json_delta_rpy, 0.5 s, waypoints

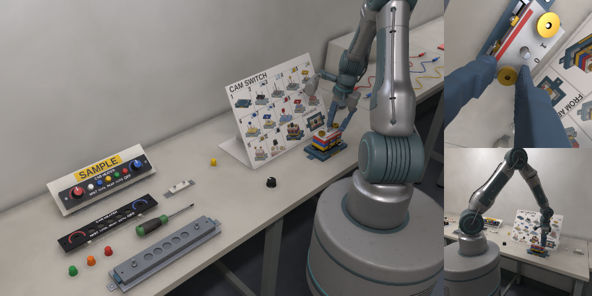R 455 -248 91, 11 7 -99, 86 49 13, 29. Base. Camera -475 775 956, 69 -42 -59, -52 -86 0

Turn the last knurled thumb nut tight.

{"arm": {"position": {"x": -13.3, "y": 6.3, "z": 0.5}, "rotation": {"roll": 0.0, "pitch": 0.0, "yaw": 68.4}}, "base": {"forward": -0.1, "left": 0.1, "turn_left": 0.0}}
